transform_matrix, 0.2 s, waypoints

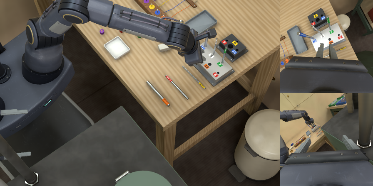R 385 -94 238, 51 81 -28, 71 -58 -39, 110. L 515 529 98, 12 46 -88, 78 -59 -21, 18. Camera 990 -159 1383, -36 30 -88, 70 72 -4
right matrix: 0.482 0.714 0.508 0.385 0.005 -0.582 0.813 -0.094 0.876 -0.390 -0.284 0.238; gripper: 0.110
left matrix: 0.615 0.779 0.118 0.515 0.660 -0.591 0.465 0.529 0.432 -0.208 -0.878 0.098; gripper: 0.018

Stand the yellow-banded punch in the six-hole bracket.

right matrix: 0.482 0.714 0.508 0.384 0.005 -0.582 0.813 -0.094 0.876 -0.389 -0.284 0.238
left matrix: 0.741 0.670 0.053 0.520 0.618 -0.710 0.338 0.516 0.264 -0.218 -0.940 0.088
